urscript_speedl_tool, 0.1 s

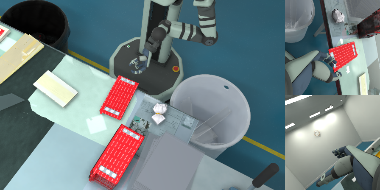R -249 713 852, 26 6 -96, -96 -8 -26, 81, tips 13 -10 103, 18 89 104, 3 90 105, -11 90 102. L 47 1321 825, -89 11 -45, -33 -83 45, 26, tips 12 -20 104, 20 -59 105, 5 -59 105, -8 -34 56. Camera 1389, 6 89 46, 100 -7 0

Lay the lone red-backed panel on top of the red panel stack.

speedl(in_tool([0.000, 0.000, 0.000, 0.00, 0.00, 0.00]), a=5) # right
rq_move(0) # right
set_thumb([0.000, 0.000, 0.000]) # right
set_index([0.000, 0.000, 0.000]) # right
set_middle([0.000, 0.000, 0.000]) # right
set_ring([0.000, 0.000, 0.000]) # right
speedl(in_tool([-0.035, -0.016, -0.030, -0.07, 0.46, -1.16]), a=5) # left
rq_move(171) # left
set_thumb([0.000, 0.000, 0.000]) # left
set_index([0.000, 0.000, 0.000]) # left
set_middle([0.000, 0.000, 0.000]) # left
set_ring([0.000, 0.000, 0.000]) # left
